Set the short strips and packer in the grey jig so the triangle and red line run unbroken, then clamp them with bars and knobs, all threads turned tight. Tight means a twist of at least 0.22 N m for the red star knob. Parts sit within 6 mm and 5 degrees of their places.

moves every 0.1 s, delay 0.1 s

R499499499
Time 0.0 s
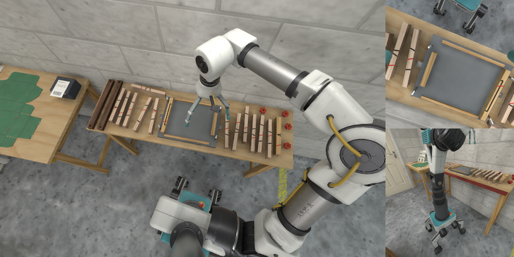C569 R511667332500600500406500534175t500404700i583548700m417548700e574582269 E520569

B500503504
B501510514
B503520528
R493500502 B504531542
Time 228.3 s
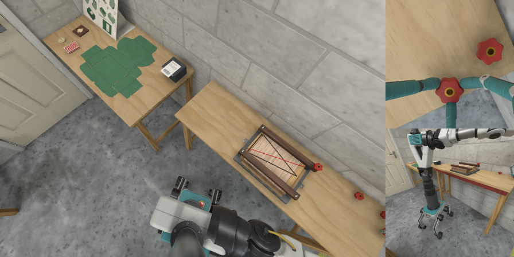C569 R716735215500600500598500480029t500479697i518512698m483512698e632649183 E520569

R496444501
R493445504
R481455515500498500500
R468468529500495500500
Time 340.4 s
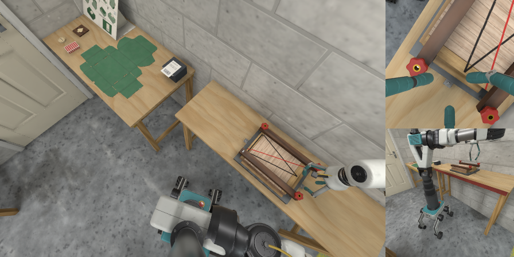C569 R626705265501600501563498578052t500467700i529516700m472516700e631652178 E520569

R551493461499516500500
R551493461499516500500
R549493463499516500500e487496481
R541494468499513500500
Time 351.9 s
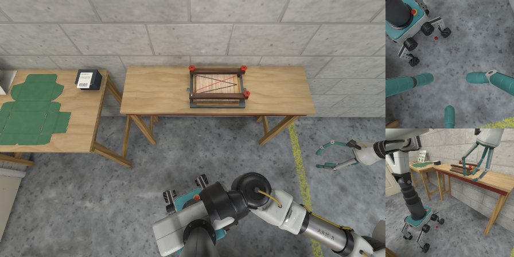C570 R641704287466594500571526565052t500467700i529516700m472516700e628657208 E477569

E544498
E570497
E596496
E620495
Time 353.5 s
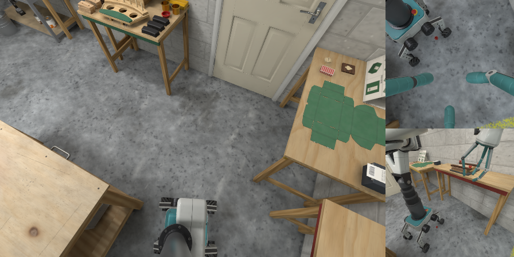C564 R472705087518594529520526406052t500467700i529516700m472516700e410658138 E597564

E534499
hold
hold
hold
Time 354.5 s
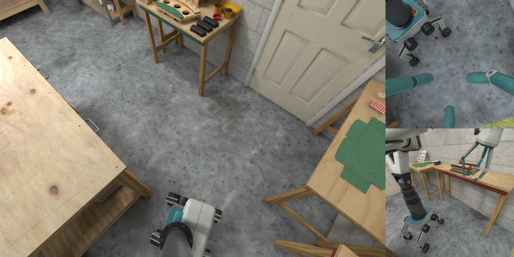C563 R443705096523594525500526403052t500467700i529516700m472516700e392658159 E609563

E443502
E418503
E394504
E372505
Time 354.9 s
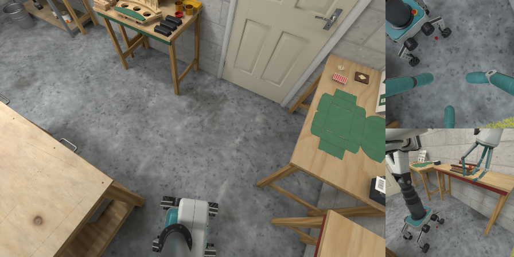C564 R479705086516594530524526407052t500467700i529516700m472516700e415658135 E594564

E354506
E339507
E328507
E322507
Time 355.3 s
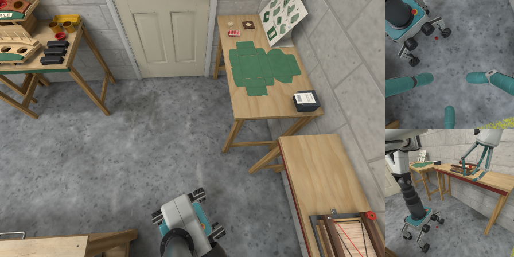C566 R583704111492594533580526447052t500467700i529516700m472516700e503658104 E552565

E320507
E323507
E330507
E342507
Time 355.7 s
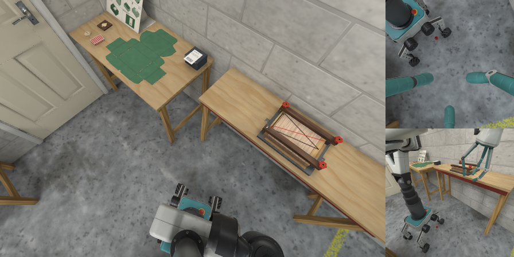C567 R646704205471594518595526518052t500467700i529516700m472516700e593657144 E508567

E357506
E376505
E399504
E424503
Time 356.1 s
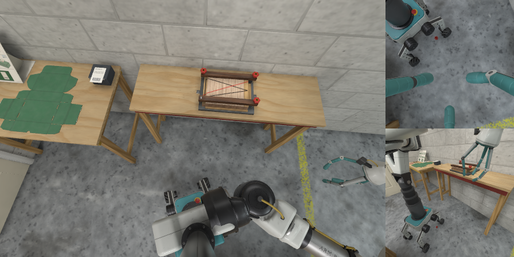C569 R641703282466594501574526563052t500467700i529516700m472516700e626657203 E478568

E451502
hold
hold
hold
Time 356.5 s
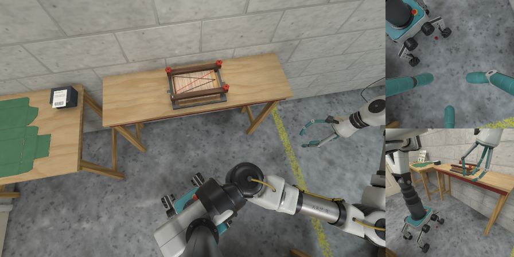C569 R628703312466594494558526577052t500467700i529516700m472516700e630657232 E466569

hold
hold
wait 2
B500503500
B500511500
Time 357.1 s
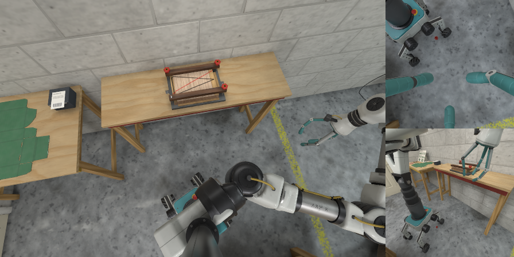C570 R628703312466594494558526577052t500467700i529516700m472516700e630657232 E466569

B500523500
B500536500
B500547500
B500555499
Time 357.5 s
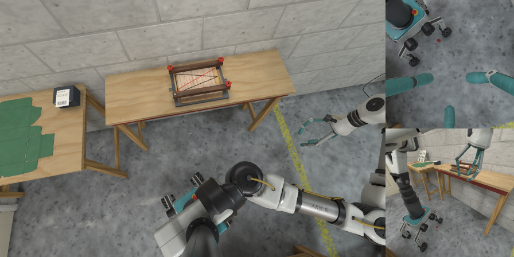C570 R624704310466594494558526577052t500467700i529516700m472516700e626656228 E466569

B500561499
B500564500
B500564500
B500562499
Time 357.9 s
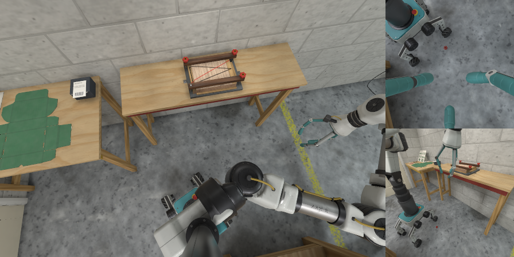C570 R626703311467594494558526577052t500467700i529516700m472516700e631656232 E466569

B500559499
B500554500
B500546500
B500536500
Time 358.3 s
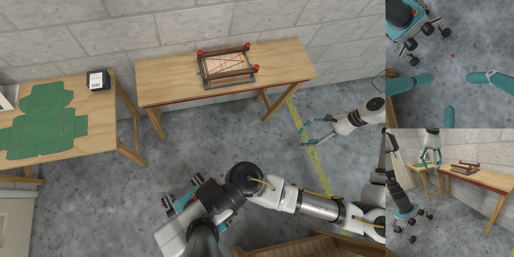C569 R628703313466594494558526577052t500467700i529516700m472516700e633657234 E466569

B500525500
B500513500
hold
hold
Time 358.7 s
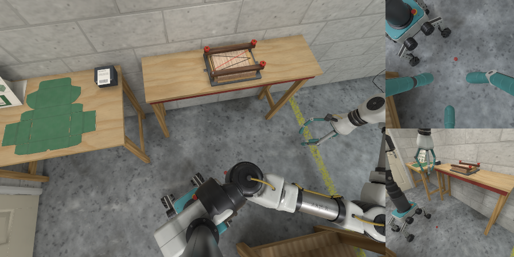C569 R630703314467594494558525577052t500467700i529516700m472516700e633657235 E466569

hold
hold
hold
hold
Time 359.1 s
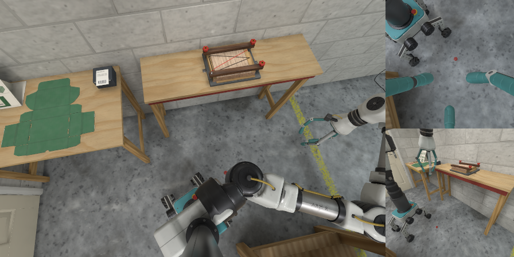C570 R628704313466594494558526577052t500467700i529516700m472516700e630657233 E466569

hold
hold
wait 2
R498500500
R498503500e501508505
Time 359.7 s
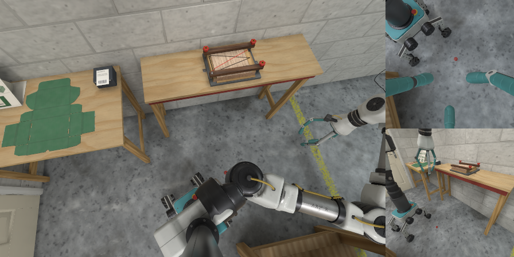C570 R628703312466594494558526577052t500467700i529516700m472516700e630657232 E466569

R498508500e500516506
R499514501e498525508
R498519501e497532510
R498523501499500499500e496534511
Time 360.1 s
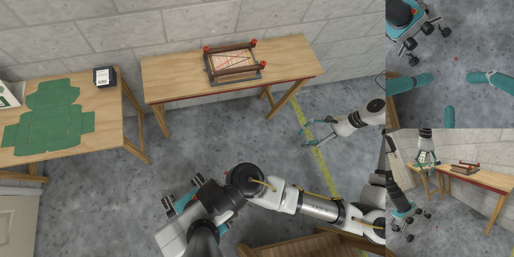C569 R629704311466594494558526577052t500467700i529516700m472516700e631659231 E466569

R497527503497500498500e496530512
R496531504496500497500e496524513
R495529505496500497500e496519513
R495525504496500497500e496516512
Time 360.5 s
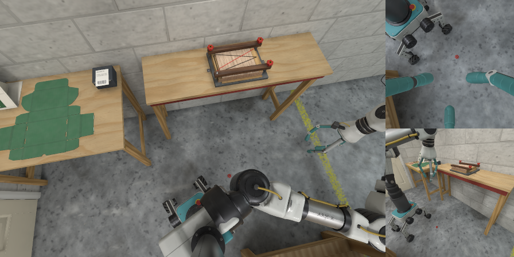C569 R634704303468594491558527577052t500467700i529516700m472516700e634659226 E466569

R496521503497500498500e496514512
R496519503497500498500e496513512
R496519504497500498500e495512512
R496521504496500497500e495513514
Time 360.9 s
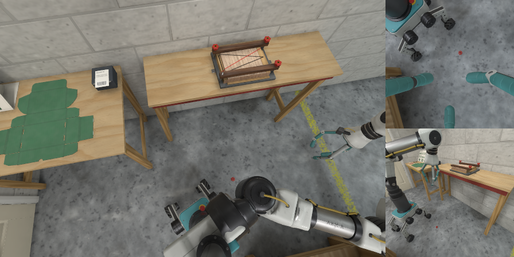C570 R639703295471595487559529575052t500467700i529516700m472516700e639656220 E466569

R496521504496500497500e494513515
R496522505496500497500e494514515
R496521505496500497500e494513515
R495521504496500497500e494513515
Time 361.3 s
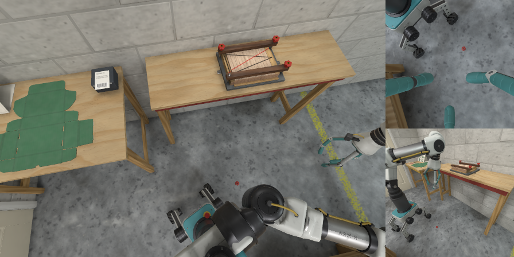C570 R645701287474595483560530574052t500467700i529516700m472516700e643650214 E466569

R495520504496500497500e493512515
R496520504496500497500e492513516
R496522505495500497500e492513518
R496522505495500497500e492513518
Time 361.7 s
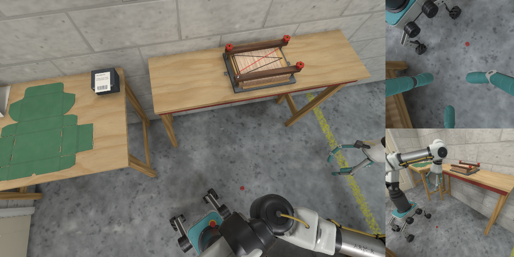C570 R653697276478595477562532572052t500467700i529516700m472516700e648643206 E466569

R495521505495500497500e492512518
R496520504495500496500e492512517
R496520504495500496500e492512517
R496519504496500497500e491511517
